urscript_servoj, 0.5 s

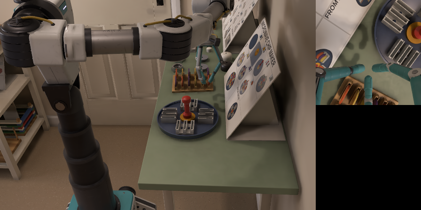R joints 83 -7 -91 63 -100 94 69, 493 171 950, 1 -14 -99, -100 -2 0, 15, tips 0 -14 199, 12 7 199, -12 7 199. Torso joints 430. Base. Camera 480 -1033 1680, -12 81 -57, 99 9 -9
servoj([1.4457, -0.1257, -1.5900, 1.0909, -1.7469, 1.6418, 1.2040])
rq_move(233)
set_thumb([0.000, -0.014, 0.199])
set_index([0.012, 0.007, 0.199])
set_middle([-0.012, 0.007, 0.199])
set_torso([0.430])
set_base([0.000, 0.000, 0.0000])

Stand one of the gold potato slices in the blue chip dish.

servoj([1.4457, -0.1119, -1.5882, 1.1071, -1.7457, 1.6397, 1.2051])
rq_move(232)
set_index([0.013, 0.007, 0.199])
set_base([-0.018, 0.088, -0.0004])
